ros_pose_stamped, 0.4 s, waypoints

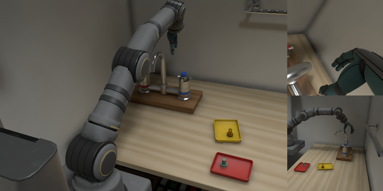R 677 19 242, 0 0 -100, 95 32 0, 47, tips 14 8 105, 18 68 105, 4 68 106. Base. Camera -385 -404 763, 74 40 -54, 43 -90 -8
pose: {position: {x: 0.6766, y: 0.0187, z: 0.2423}, orientation: {x: 0.583, y: 0.812, z: 0.000, w: 0.001}}
gripper: {position: 0.0473}
thumb: {thumb_x: 0.0138, thumb_y: 0.0081, thumb_z: 0.1050}
index: {index_x: 0.0180, index_y: 0.0679, index_z: 0.1054}
middle: {middle_x: 0.0037, middle_y: 0.0681, middle_z: 0.1055}
base: {forward: 0.0000, left: 0.0000, turn_left: 0.000}

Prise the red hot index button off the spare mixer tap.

pose: {position: {x: 0.6690, y: 0.0898, z: 0.2561}, orientation: {x: 0.725, y: 0.689, z: 0.002, w: 0.001}}
gripper: {position: 0.0453}
thumb: {thumb_x: 0.0125, thumb_y: 0.0102, thumb_z: 0.1050}
index: {index_x: 0.0179, index_y: 0.0687, index_z: 0.1054}
base: {forward: 0.0001, left: 0.0001, turn_left: 0.000}
